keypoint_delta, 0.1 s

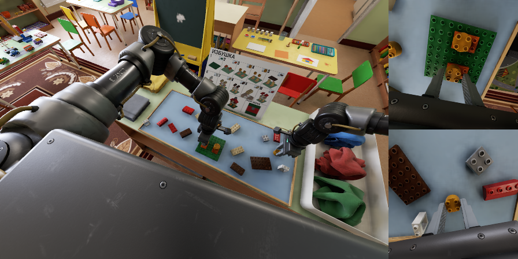R 429 625 229, 0 100 0, 36 0 93, 30. L 58 614 284, 0 100 0, -45 0 -89, 37. Base. Camera 669, 0 87 49, 100 0 0

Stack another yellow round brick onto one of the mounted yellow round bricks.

R500503500501500504498500496 L500495500500499500500499500 B500500500
